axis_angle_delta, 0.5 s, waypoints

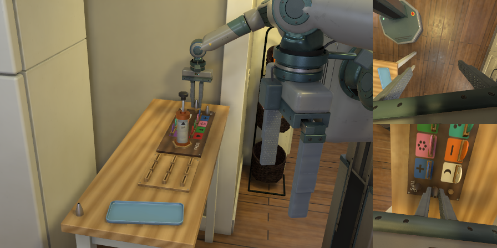R 304 -752 848, -1 0 -100, 95 -31 -1, 21. L 352 433 1215, 0 0 -100, 0 100 0, 128. Base. Camera 564 932 1548, -12 -90 -42, -99 11 3

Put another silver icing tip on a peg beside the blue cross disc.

right position: -0.1 -0.2 -2.1; rotation: -0.48 -0.85 -0.20 0.1; gripper: 0.0
left position: 0.0 0.0 0.0; rotation: -0.53 -0.85 -0.03 0.1
base: 0.0 0.0 0.0
